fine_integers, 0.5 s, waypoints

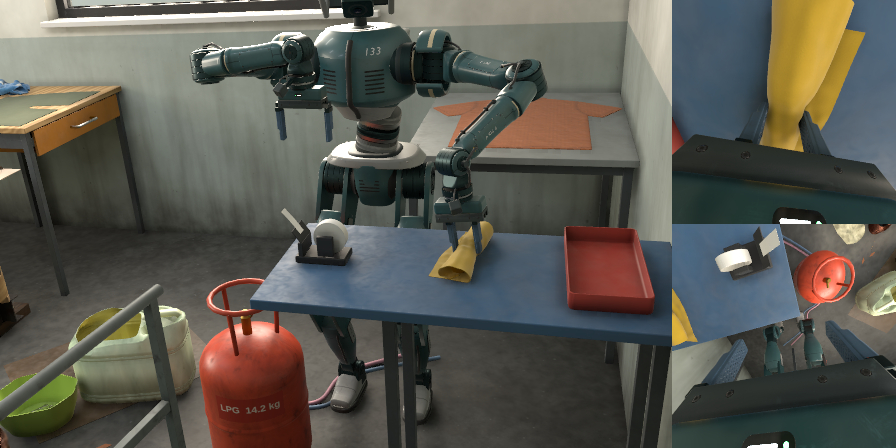R 414 -32 267, 0 0 -100, 0 -100 0, 110. L 481 374 32, 2 16 -99, -11 -98 -16, 44. Base. Camera 1977 624 769, -86 -33 -40, -33 94 -7
41428,-3227,26740,-31411,4,-24,11000,48149,37449,3186,-29781,1736,-103,4357,0,0,0

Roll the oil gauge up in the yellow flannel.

41545,-3122,26733,-31415,6,-11,11000,47971,36541,3277,-25308,1469,-522,3443,0,0,0
